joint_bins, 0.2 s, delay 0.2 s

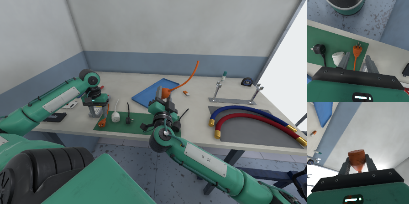R joints 58 -11 -83 102 -37 -69 117, 491 308 243, 81 54 23, -54 53 65, 45. L joints -47 65 59 119 84 -111 48, 305 587 73, -9 -6 -99, -64 76 1, 50. Torso joints 536. Camera 119 59 538, 60 51 -62, 64 -77 0

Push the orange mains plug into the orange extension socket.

128 128 128 128 128 128 128 83 128 127 126 128 126 130 128 117 128
